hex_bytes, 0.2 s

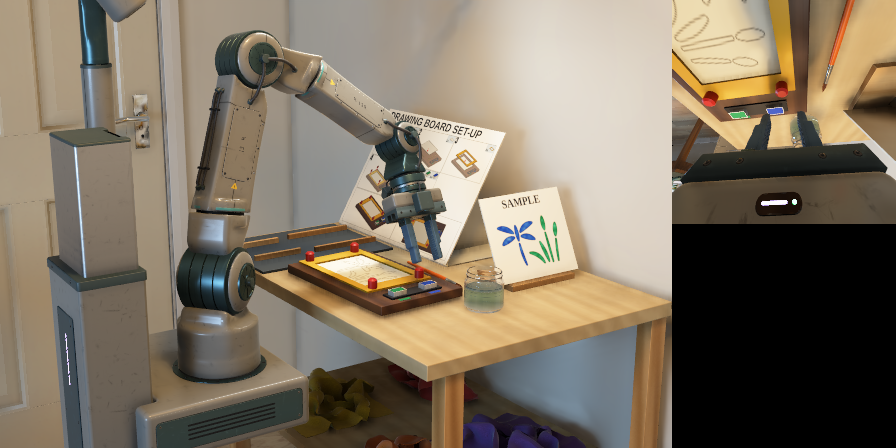R 164 553 1866, 22 89 -40, 86 1 50, 38. Base. Camera 631, 0 25 97, 100 1 0

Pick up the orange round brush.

8EE9E97FB8205CD853A83800800800
